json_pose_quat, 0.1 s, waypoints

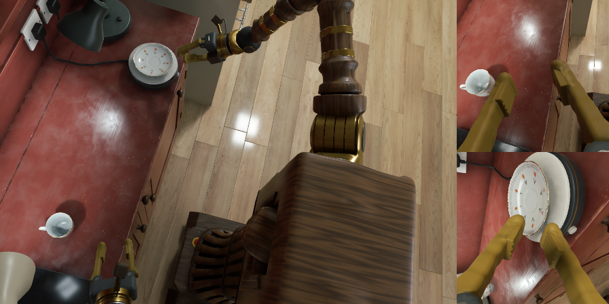R 437 -518 106, 82 15 -55, -55 -10 -83, 20. L 438 81 180, 31 -78 -55, -93 -37 -1, 40. Camera 318 124 1037, -8 -37 -93, -96 -22 17
{"right": {"position": [0.437, -0.518, 0.106], "rotation": [0.362, -0.676, 0.566, -0.303], "gripper": 0.020}, "left": {"position": [0.438, 0.081, 0.180], "rotation": [0.265, 0.727, -0.496, 0.394], "gripper": 0.040}}

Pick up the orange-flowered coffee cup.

{"right": {"position": [0.435, -0.519, 0.109], "rotation": [0.363, -0.676, 0.565, -0.303]}, "left": {"position": [0.478, 0.079, 0.134], "rotation": [0.200, 0.831, -0.454, 0.251]}}
